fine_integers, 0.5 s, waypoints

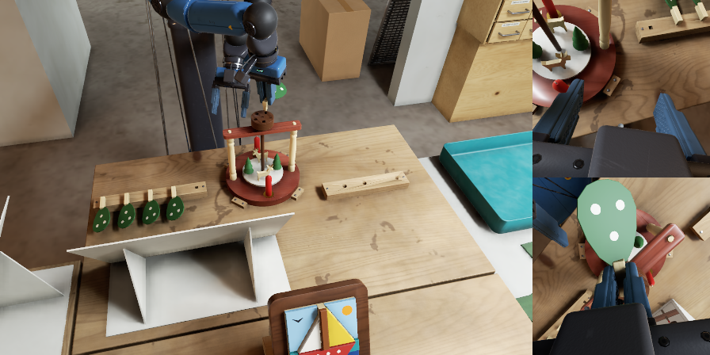R 510 232 1130, -15 8 -98, 48 88 0, 11. L 412 127 1020, 64 -18 -74, -27 -96 0, 78. Base. Camera 1407 154 1735, -71 6 -71, 8 100 0
51020,23233,112990,-7385,-28791,-635,1084,41164,12701,102012,28215,-3824,10795,7814,0,0,0

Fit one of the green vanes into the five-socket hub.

51015,23355,111962,-7383,-28794,-638,30,41161,12698,102015,28215,-3825,10797,7814,0,11,1
